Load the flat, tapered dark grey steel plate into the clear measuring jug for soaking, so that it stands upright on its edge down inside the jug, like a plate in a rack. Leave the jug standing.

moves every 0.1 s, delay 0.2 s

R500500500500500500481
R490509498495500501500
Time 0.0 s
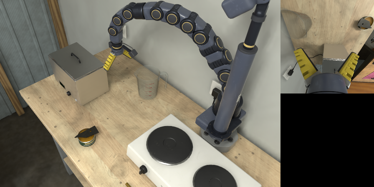C545 R478676470501600501425501434088e518605452

R474523495488499503465
R466535492484498504500
R466540489483496505481
R470542487483495506500
R474542486483495508480
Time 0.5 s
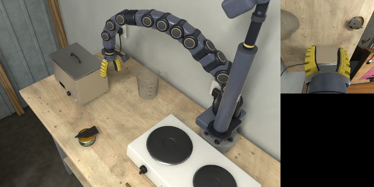C545 R465689466496598479427483433041e508620460

R478540485484496509500
R482539483485496510500
R486537481486498512500
R490533480486500514500
R495527480487501514500
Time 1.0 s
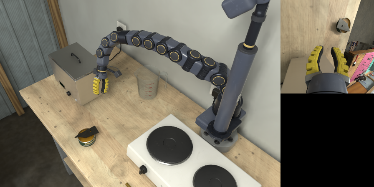C545 R454711458483586451438452438023e501644465

R499522480489503515500
R504518479490505515500
R507513480491506515500
R508508481492507516500
R510504481493508516500
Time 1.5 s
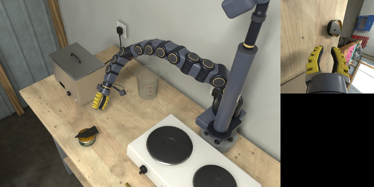C545 R454722447458566437451425454023e506653467

R512502482494509514500
R513500482494509513500
R510498488496507510500
R505499494498503505500
Re500501503
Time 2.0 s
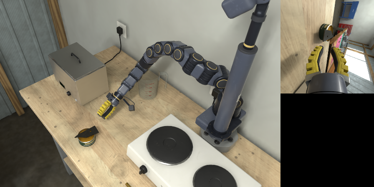C545 R460723438436546439465411470023e516658467

hold
R500500500500500500500
hold
hold
R497507497498500502500
R493519492496499505500e486524490
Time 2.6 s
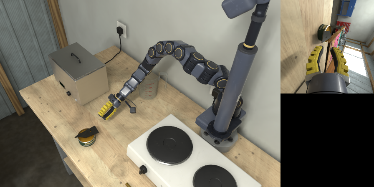C545 R460723437433544440467410471023e518659467

R489524488495499507500e481532484
R486520485494500507500
R485513486496500505500
R487508488498500502500
R490505491
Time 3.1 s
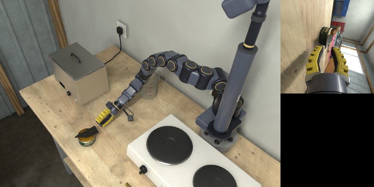C545 R456731432431533436476406478023e512671461

R492502493
R495501496
hold
hold
R501500500500500500477
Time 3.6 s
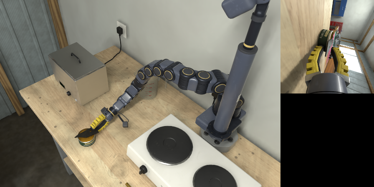C545 R451734428430531435478405479023e507675455

hold
hold
hold
hold
hold
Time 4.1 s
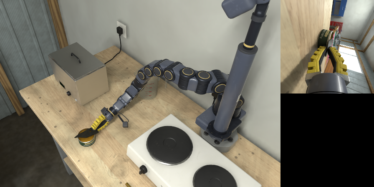C545 R451734428430530435478405480001e507675455

R499491499
R498480499
R499468500501499497500
R502462502503498494500
R509459510507497491500
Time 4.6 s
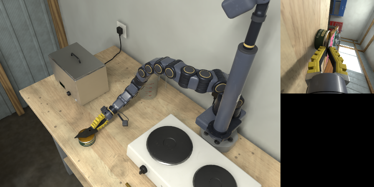C545 R451728427430531435477405479000e509667457

R517459519510498489500
R524461524512499488500
R527465527513499487500
R529469529514500487500
R530471531514500488500
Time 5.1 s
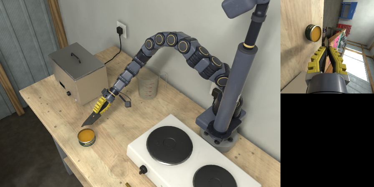C545 R457709434438550440463414466000e516643466

R532474531514500488500
R533476532514501488500
R533477532514502488500
R534479532513501487500
R534481532513501487500
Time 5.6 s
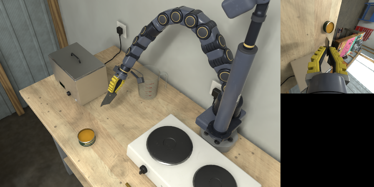C545 R476692453453579460444438444000e529612462

R535483533513501488500
R535484533513501488500
R535487534513502487500
R536489534513502486500
R536491534512501486500e502497490
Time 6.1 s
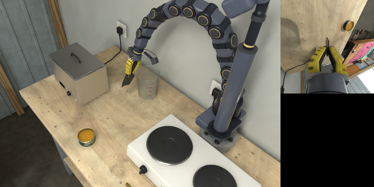C545 R495682471472595483432468434000e535601454

R536494534511501487500
R534497531510502487500
R521499519507501491500
R508500507
hold
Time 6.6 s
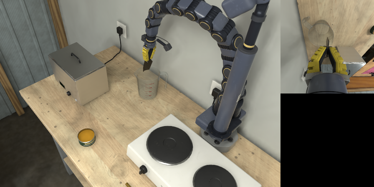C545 R513679489496600504426499433000e536601452

hold
hold
hold
R500515500499500499500
R500530500497500498500
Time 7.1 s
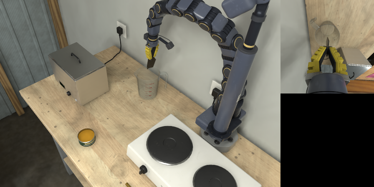C545 R514679489497600505426501432000e536601452

R500539500496500498500
R500543500495500497500
R500544500495500497500
R500544501495500497500
R501539499
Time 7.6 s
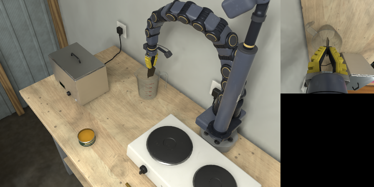C545 R514694489501600499426500432000e531610460

R502534498499500499500
R502525498
R502517498
R501511499
R501507499
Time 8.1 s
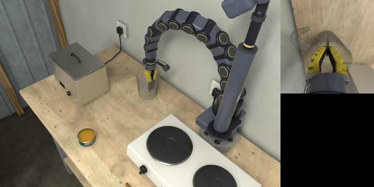C545 R515715489504600494426499432000e526625468

hold
R500502499
hold
hold
R500502500499500500510
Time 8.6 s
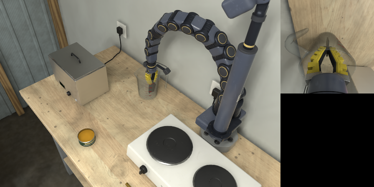C545 R515717488504600494427499432000e526626468

R500502500499500500508
hold
hold
R500498500
R500492500
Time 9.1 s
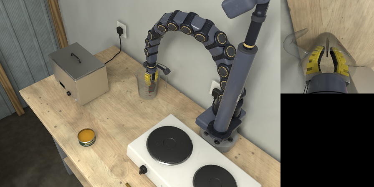C545 R515718488504600494427498432016e526626469

R500485501
R499475501501500500500
R499465502502500501505
R500458500503500502500
R502453499505500503518e514468474
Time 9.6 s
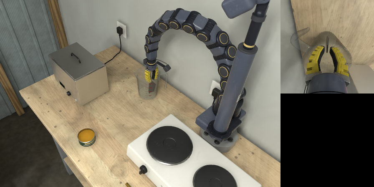C545 R515711489504600494426499432016e527621467

R506454495506500504500
R510458491506500504500
R508475492503500502500
R503491497
R500498500500500500500
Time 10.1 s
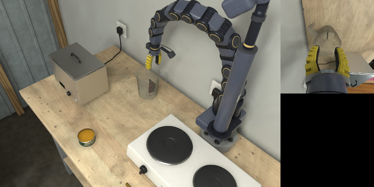C545 R518687487497600504426500432041e535604453

hold
hold
hold
hold
hold
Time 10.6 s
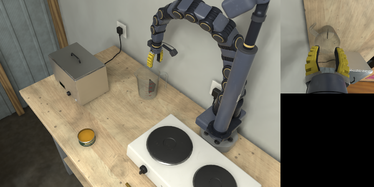C545 R518685486497600504426501432041e537602451

hold
hold
hold
hold
hold
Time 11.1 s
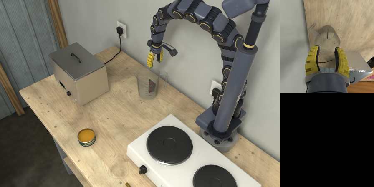C545 R518685486497600504426501432041e537602451

done
